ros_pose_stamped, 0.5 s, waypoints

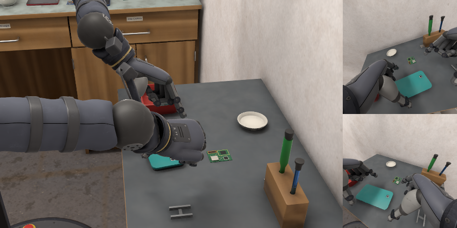R 467 -196 961, -19 51 -84, 94 35 0, 68, tips 15 -9 124, 15 103 124, 6 44 74, -10 40 66, -22 39 60. L 423 -77 951, 12 -32 -94, -94 -35 0, 69, tips 15 10 123, 15 -103 125, 6 -44 74, -10 -40 66, -21 -39 60. Base. Camera 509 -868 1489, -6 83 -56, 100 7 -1
right_pose: {position: {x: 0.4666, y: -0.1958, z: 0.9608}, orientation: {x: -0.547, y: -0.788, z: -0.163, w: 0.232}}
right_gripper: {position: 0.0680}
right_thumb: {thumb_x: 0.0154, thumb_y: -0.0095, thumb_z: 0.1239}
right_index: {index_x: 0.0152, index_y: 0.1031, index_z: 0.1243}
right_middle: {middle_x: 0.0061, middle_y: 0.0440, middle_z: 0.0744}
right_ring: {ring_x: -0.0100, ring_y: 0.0401, ring_z: 0.0659}
right_little: {little_x: -0.0215, little_y: 0.0387, little_z: 0.0597}
left_pose: {position: {x: 0.4229, y: -0.0774, z: 0.9510}, orientation: {x: 0.809, y: -0.563, z: 0.141, w: 0.098}}
left_gripper: {position: 0.0686}
left_thumb: {thumb_x: 0.0147, thumb_y: 0.0104, thumb_z: 0.1234}
left_index: {index_x: 0.0153, index_y: -0.1026, index_z: 0.1248}
left_middle: {middle_x: 0.0059, middle_y: -0.0438, middle_z: 0.0742}
left_ring: {ring_x: -0.0100, ring_y: -0.0400, ring_z: 0.0662}
left_little: {little_x: -0.0214, little_y: -0.0389, little_z: 0.0597}
base: {forward: 0.0000, left: 0.0000, turn_left: 0.000}

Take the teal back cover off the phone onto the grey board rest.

right_pose: {position: {x: 0.4666, y: -0.1961, z: 0.9607}, orientation: {x: -0.547, y: -0.788, z: -0.163, w: 0.232}}
right_gripper: {position: 0.0317}
right_thumb: {thumb_x: 0.0155, thumb_y: 0.0204, thumb_z: 0.1272}
right_index: {index_x: 0.0162, index_y: 0.0725, index_z: 0.1284}
right_middle: {middle_x: 0.0061, middle_y: 0.0439, middle_z: 0.0704}
right_ring: {ring_x: -0.0100, ring_y: 0.0401, ring_z: 0.0620}
right_little: {little_x: -0.0205, little_y: 0.0393, little_z: 0.0556}
left_pose: {position: {x: 0.4245, y: -0.0844, z: 0.9369}, orientation: {x: 0.809, y: -0.562, z: 0.140, w: 0.098}}
left_gripper: {position: 0.0481}
left_thumb: {thumb_x: 0.0150, thumb_y: -0.0005, thumb_z: 0.1256}
left_index: {index_x: 0.0145, index_y: -0.0950, index_z: 0.1268}
left_middle: {middle_x: 0.0060, middle_y: -0.0428, middle_z: 0.0742}
left_ring: {ring_x: -0.0100, ring_y: -0.0400, ring_z: 0.0652}
left_little: {little_x: -0.0214, little_y: -0.0389, little_z: 0.0587}
base: {forward: 0.0002, left: 0.0000, turn_left: 0.000}
